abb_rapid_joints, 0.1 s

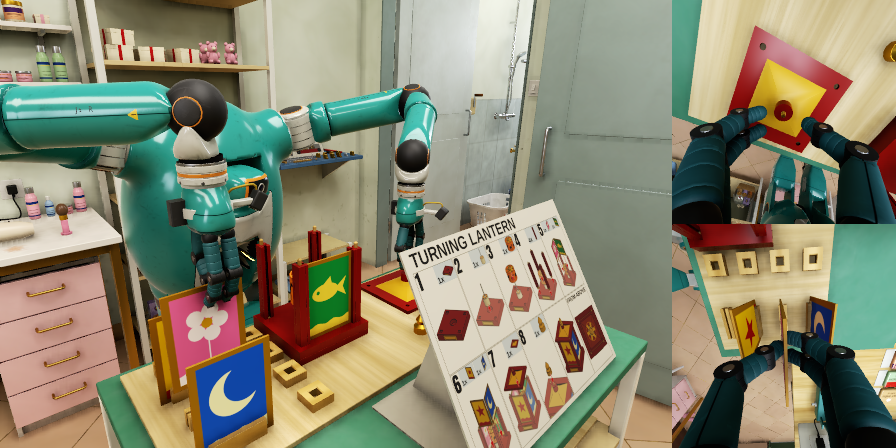R joints 99 64 -73 94 100 -92 52, 502 -216 203, 1 0 -100, 100 0 1, 0, tips 0 -7 145, 12 8 146, -12 7 147. L joints 98 80 -95 116 -85 70 -14, 414 281 92, 0 0 -100, 37 -93 0, 38, tips 0 28 145, 12 -27 147, -12 -27 146. Torso joints 470. Base. Camera 1000 -416 459, -74 61 -30, 64 77 -1
T_ROB_R: MoveAbsJ [98.8,64.5,-73.2,94.2,100.0,-91.8,51.9], vmax, fine, tool0;
T_ROB_R: g_MoveTo 0.0;
T_ROB_R: Set_thumb [0.0,-6.7,145.0];
T_ROB_R: Set_index [11.5,7.8,146.1];
T_ROB_R: Set_middle [-11.5,7.3,146.9];
T_ROB_L: MoveAbsJ [98.0,80.3,-95.2,116.5,-85.2,69.7,-13.5], vmax, fine, tool0;
T_ROB_L: g_MoveTo 38.0;
T_ROB_L: Set_thumb [0.0,28.1,145.5];
T_ROB_L: Set_index [11.5,-26.7,146.6];
T_ROB_L: Set_middle [-11.5,-27.2,146.4];
Set_torso [469.9];
Set_base [0.0,0.0,0.0];

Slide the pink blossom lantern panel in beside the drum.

T_ROB_R: MoveAbsJ [104.2,63.2,-70.9,91.9,103.6,-97.8,57.7], vmax, fine, tool0;
T_ROB_R: Set_thumb [0.0,13.3,134.0];
T_ROB_R: Set_index [11.5,-6.8,138.8];
T_ROB_R: Set_middle [-11.5,-11.3,138.0];
T_ROB_L: MoveAbsJ [97.9,80.3,-95.2,116.4,-85.2,69.7,-13.6], vmax, fine, tool0;
T_ROB_L: g_MoveTo 37.8;
T_ROB_L: Set_thumb [0.0,28.2,145.6];
T_ROB_L: Set_index [11.5,-26.6,146.6];
T_ROB_L: Set_middle [-11.5,-27.3,146.3];
Set_base [0.0,-0.1,0.0];
